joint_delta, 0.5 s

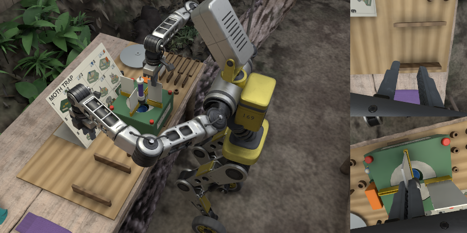R joints 114 4 -89 89 -65 93 -95, 359 64 278, 0 0 -100, -1 100 0, 2. L joints 123 63 -108 80 -78 104 -89, 456 420 284, 0 0 -100, -97 25 0, 29. Torso joints 348. Base. Camera -113 1003 1289, 24 -60 -76, -92 -40 3

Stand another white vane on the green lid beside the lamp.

R477502482520477475509498 B500500500
